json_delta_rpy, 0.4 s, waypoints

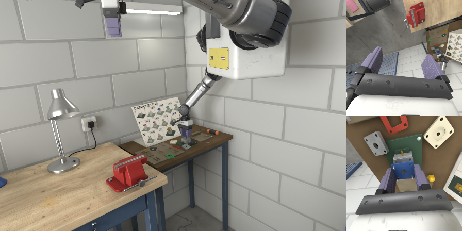R 99 -631 62, 0 2 -100, 50 -87 -2, 45. L 448 -30 691, 0 0 -100, 0 -100 0, 94. Base. Camera 385 841 618, -13 -95 -27, -99 16 -6

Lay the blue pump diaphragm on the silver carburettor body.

{"right": {"position": {"x": 0.0, "y": 0.0, "z": -10.3}, "grip": 0.42}, "base": {"forward": 0.1, "left": 0.1, "turn_left": 0.0}}
